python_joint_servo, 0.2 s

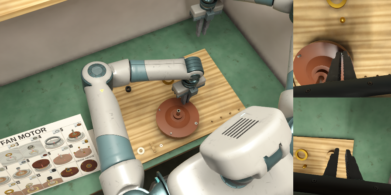R joints 105 43 -113 85 -78 78 -136, 680 -329 177, 0 0 -100, -9 -100 0, 19. L joints 86 -1 -100 105 83 -81 109, 436 -129 78, 0 0 -100, 5 -100 0, 7. Torso joints 760. Base. Camera 21 214 1128, 42 -16 -89, -41 -91 -3
right.servo_j([1.829, 0.746, -1.978, 1.478, -1.362, 1.362, -2.382])
right.gripper.move(0.019)
left.servo_j([1.503, -0.017, -1.746, 1.826, 1.456, -1.420, 1.910])
left.gripper.move(0.007)
torso.move(0.760)
base.move(0.000, 0.000, 0.000)

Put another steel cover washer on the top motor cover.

right.servo_j([1.829, 0.746, -1.978, 1.478, -1.362, 1.362, -2.381])
left.servo_j([1.503, -0.020, -1.746, 1.840, 1.457, -1.424, 1.926])
left.gripper.move(0.008)
